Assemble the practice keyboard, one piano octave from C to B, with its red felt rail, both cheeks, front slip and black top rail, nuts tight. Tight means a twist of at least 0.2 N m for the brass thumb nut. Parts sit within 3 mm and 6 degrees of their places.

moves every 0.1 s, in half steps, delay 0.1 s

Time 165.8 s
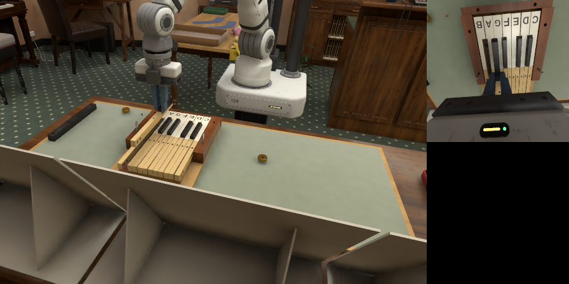C534 R468606437500600498597499476010e517495500

R475558505
R490550503
R498528500498500502500
hold
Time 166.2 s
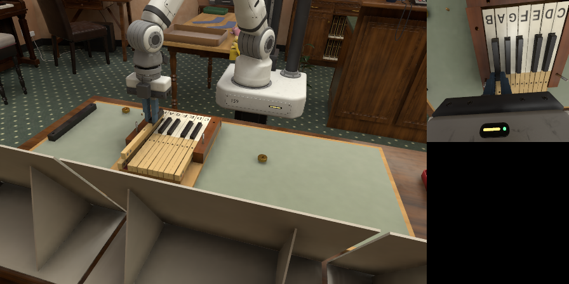C534 R462617438499600498597500476010e510499496

hold
R502498500
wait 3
R500500500
R500504500500502500500
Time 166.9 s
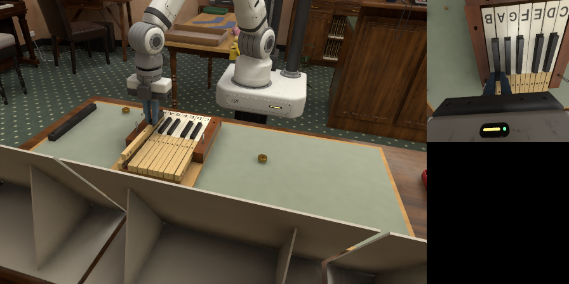C534 R463617438499600497597500476010e510500496

R500506500
R502506500
R502506500
R500506500
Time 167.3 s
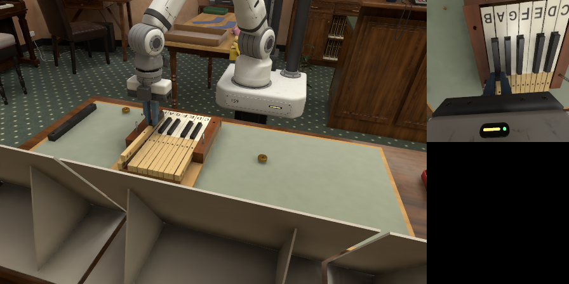C534 R463618438499600497597500475010e510500495

R500508500
R500510500
R500512500
R500510500502498500500
